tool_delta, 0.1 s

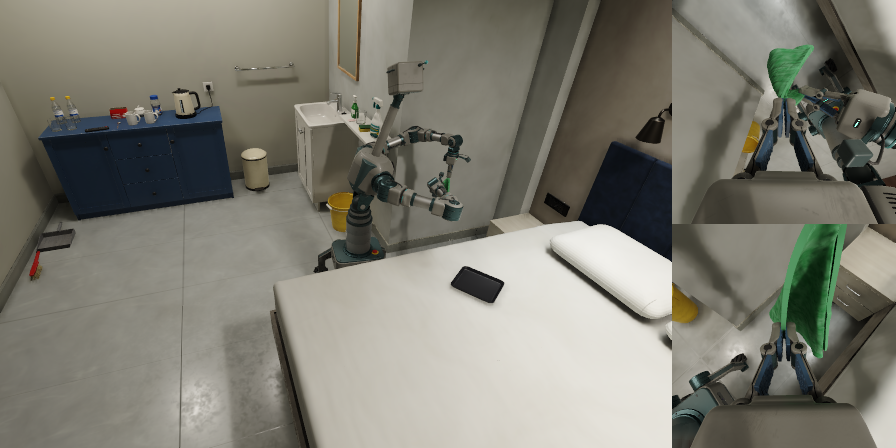R 643 1192 2075, 36 65 66, 89 -2 -47, 2. L 694 1078 2105, 1 100 0, -46 0 -89, 1. Base. Camera 1956, 0 57 82, 100 0 0

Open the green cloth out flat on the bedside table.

R501508493500498502498 L505501501498501500499 B500500500
